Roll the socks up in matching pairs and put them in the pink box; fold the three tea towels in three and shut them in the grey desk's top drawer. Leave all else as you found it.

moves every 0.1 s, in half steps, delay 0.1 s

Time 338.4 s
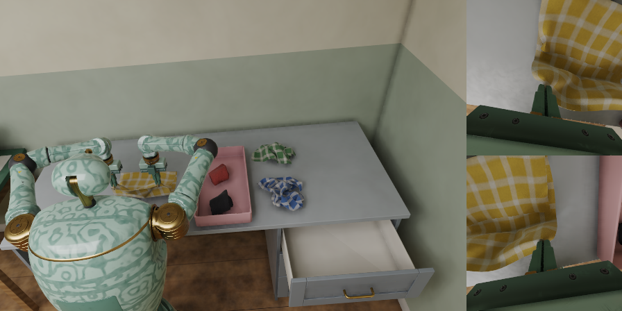C541 R393765516500600491600500501002e460699492 L343765516500600491600500500002e281700484

B510500500
B513500500
B516500500
B518500500
B520500500
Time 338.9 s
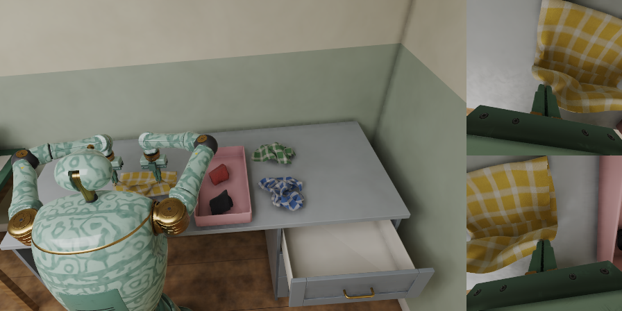C541 R393765523500600491600500501002e459699500 L343765523500600491600500500002e281700492

B521500500
B521500500
B521500500
B520500500
B518500500
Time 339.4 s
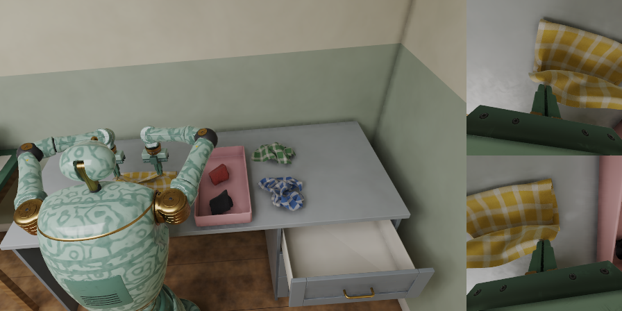C541 R393765533500600491600500501002e459699508 L342765533500600491600500500002e281700500

B516500500
B514500500
B511500500
B507500500
hold
